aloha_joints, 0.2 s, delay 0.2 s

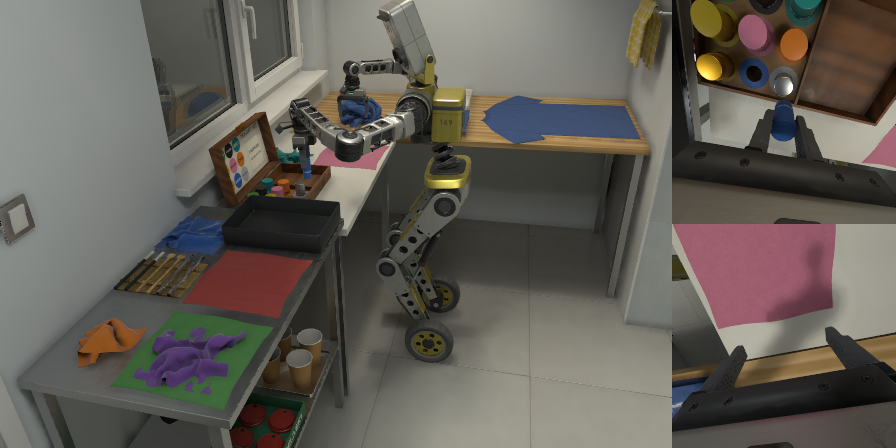R joints 95 72 -88 114 94 -95 -48, 386 -320 142, 0 0 -100, 100 0 0, 110. L joints 84 63 -72 107 91 -103 44, 417 296 157, 0 0 -100, 0 -100 0, 29. Torso joints 358. Base. Camera -242 2148 959, 25 -84 -48, -96 -26 -5
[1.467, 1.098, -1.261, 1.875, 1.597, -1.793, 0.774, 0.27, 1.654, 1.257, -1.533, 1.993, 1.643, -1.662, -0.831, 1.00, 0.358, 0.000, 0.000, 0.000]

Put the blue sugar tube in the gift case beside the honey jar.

[1.453, 1.141, -1.252, 1.707, 1.550, -1.788, 0.556, 0.18, 1.654, 1.257, -1.533, 1.993, 1.644, -1.662, -0.831, 1.00, 0.358, 0.000, 0.000, 0.000]
